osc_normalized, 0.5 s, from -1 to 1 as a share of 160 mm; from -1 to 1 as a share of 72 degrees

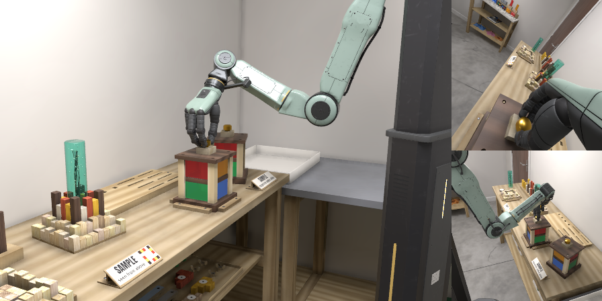R 418 344 179, -1 -1 -100, -18 98 -1, 25, tips 19 28 149, 31 72 150, 8 72 150, -13 49 75. Base. Camera -707 1273 467, 73 -65 -21, -67 -74 1

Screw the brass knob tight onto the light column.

[0.022, -0.003, 0.002, 0.001, 0.000, -0.566, 0.84, -0.001, 0.014, -0.008, -0.001, -0.008, 0.001, 0.000, -0.008, -0.004, 0.000, 0.009, -0.029, 0.000, 0.000, 0.000]
